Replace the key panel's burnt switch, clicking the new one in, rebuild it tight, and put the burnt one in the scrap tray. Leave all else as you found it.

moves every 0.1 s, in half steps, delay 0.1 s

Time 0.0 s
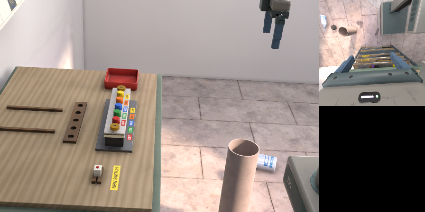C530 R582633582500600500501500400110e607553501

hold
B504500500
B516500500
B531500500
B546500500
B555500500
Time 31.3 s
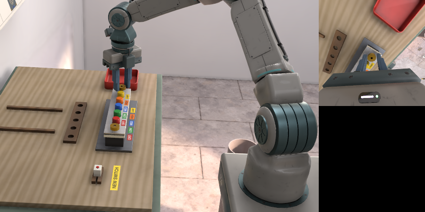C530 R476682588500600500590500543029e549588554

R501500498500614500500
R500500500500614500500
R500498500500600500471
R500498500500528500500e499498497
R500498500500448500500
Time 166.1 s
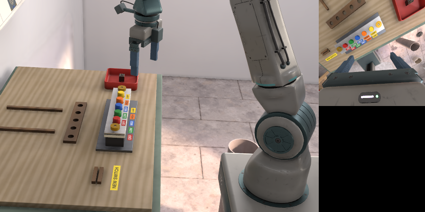C530 R493654570500600500543500590110e540559505

done
